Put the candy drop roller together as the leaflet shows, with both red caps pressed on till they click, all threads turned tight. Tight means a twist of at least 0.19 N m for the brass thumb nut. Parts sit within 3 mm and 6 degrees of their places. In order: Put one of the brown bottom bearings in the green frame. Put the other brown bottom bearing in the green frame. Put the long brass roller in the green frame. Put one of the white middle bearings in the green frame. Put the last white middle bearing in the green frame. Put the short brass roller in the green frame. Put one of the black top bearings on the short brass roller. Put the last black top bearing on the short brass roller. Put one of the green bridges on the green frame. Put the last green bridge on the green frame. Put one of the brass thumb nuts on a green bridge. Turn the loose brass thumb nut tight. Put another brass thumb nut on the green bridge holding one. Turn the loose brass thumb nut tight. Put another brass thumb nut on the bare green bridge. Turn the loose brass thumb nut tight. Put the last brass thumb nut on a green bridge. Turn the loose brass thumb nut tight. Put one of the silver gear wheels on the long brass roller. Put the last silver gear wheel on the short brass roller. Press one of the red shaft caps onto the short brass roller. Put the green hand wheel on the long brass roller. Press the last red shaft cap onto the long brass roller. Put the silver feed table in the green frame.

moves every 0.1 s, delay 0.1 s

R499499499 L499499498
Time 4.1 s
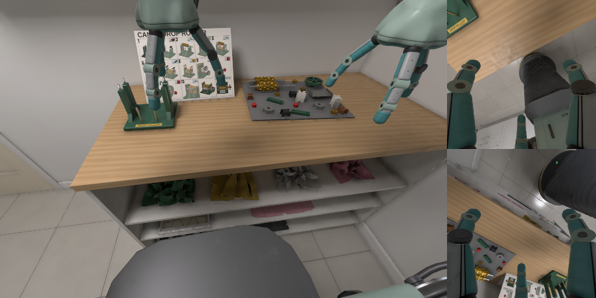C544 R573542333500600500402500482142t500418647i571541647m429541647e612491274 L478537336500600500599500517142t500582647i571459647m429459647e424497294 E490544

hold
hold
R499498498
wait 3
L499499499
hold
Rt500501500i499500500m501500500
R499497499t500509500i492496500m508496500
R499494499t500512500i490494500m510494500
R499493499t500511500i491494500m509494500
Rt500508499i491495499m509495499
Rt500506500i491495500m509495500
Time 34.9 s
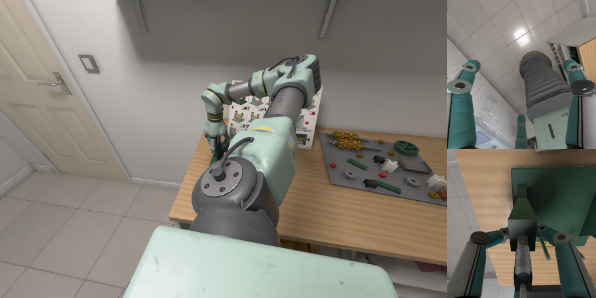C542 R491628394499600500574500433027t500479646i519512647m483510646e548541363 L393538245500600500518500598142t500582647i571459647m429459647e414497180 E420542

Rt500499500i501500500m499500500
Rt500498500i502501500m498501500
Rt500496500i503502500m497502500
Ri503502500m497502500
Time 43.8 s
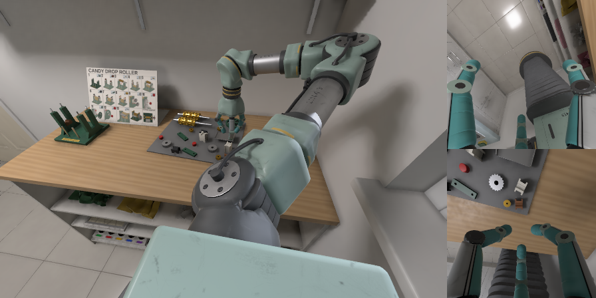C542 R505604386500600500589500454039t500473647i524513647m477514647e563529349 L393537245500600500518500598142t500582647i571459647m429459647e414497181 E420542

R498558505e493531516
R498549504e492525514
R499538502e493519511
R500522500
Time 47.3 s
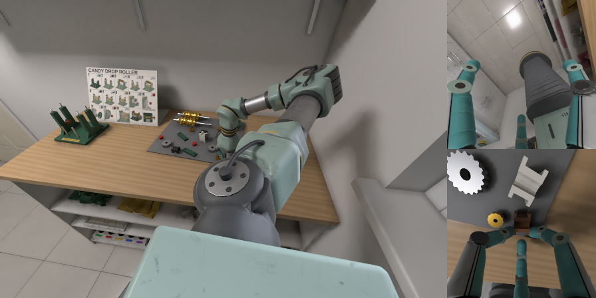C542 R504637385500600500589501453021t500479647i517511647m489507644e559544357 L393537245500600500518500598142t500582647i571459647m429459647e414497180 E420542

R501469498
R500462499e506487493
R501461499
R500467499
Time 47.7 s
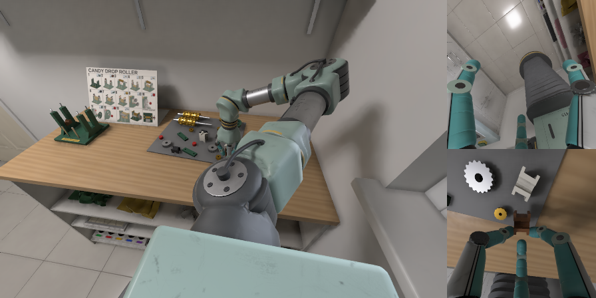C542 R504628385499600500589501453021t500478647i517511647m489507644e561540355 L393537245500600500518500598142t500582647i571459647m429459647e414497180 E420542

R501478499
hold
hold
R501498499
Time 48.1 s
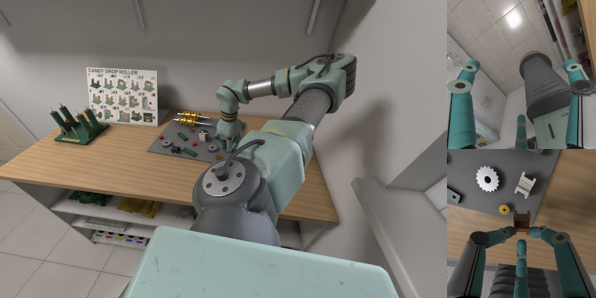C542 R504621385499600500589501454021t500478647i517511647m489507644e562537353 L393537245500600500518500598142t500582647i571459647m429459647e414497180 E420542

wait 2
B501500500
B506499500
B513497500
B520495500
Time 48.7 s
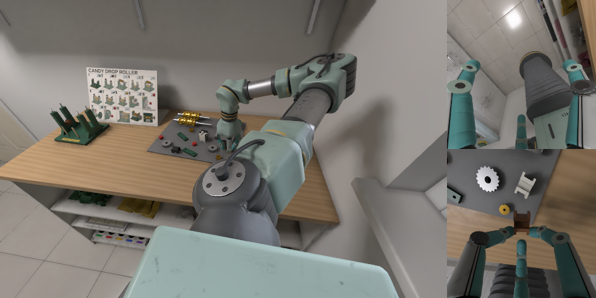C542 R504621385499600500589501454021t500478647i517511647m489507644e561537353 L393537245500600500518500598142t500582647i571459647m429459647e414497181 E420542

B527493500
B534491500
B540490500
B545489500
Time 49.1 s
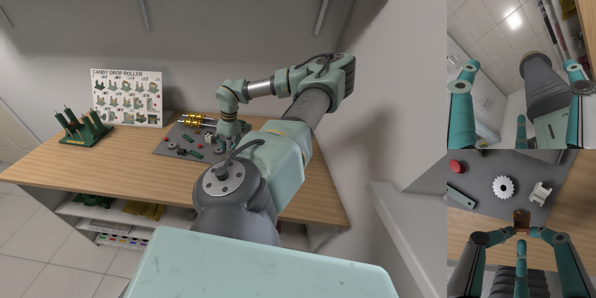C542 R503621386499600500589501454021t500478647i517511647m489507644e561537354 L393537246500600500517500598142t500582647i571459647m429459647e413497181 E420542

B551487500
B555486500
B559485500
B562485500
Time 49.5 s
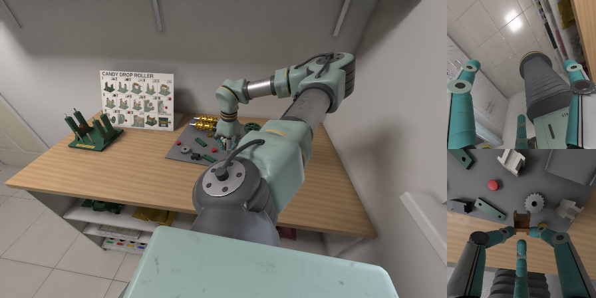C542 R503621386499600500589501454021t500478647i517511647m489507644e561537354 L393537245500600500518500598142t500582647i571459647m429459647e414497181 E420542

B565484500
B566484500
B567483500
B567483500
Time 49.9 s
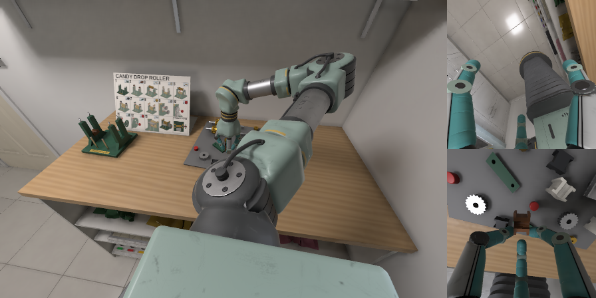C542 R504621385500600500589500454021t500478647i517511647m489507644e562537353 L393537245500600500518500598142t500582647i571459647m429459647e414497180 E420542

B566483500
B564484500
B562485500
B559486500
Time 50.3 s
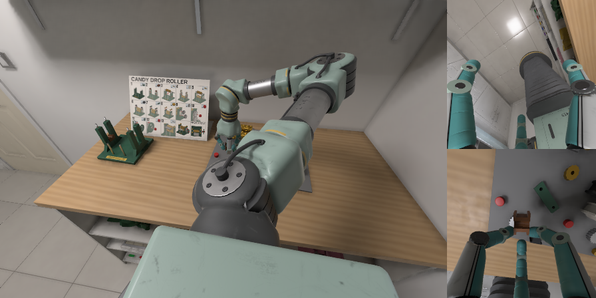C542 R504621385500600500589500454021t500478647i517511647m489507644e563537353 L393537245500600500518500598142t500582647i571459647m429459647e415497180 E420542

B556486500
B551487500
B546488500
B540490500
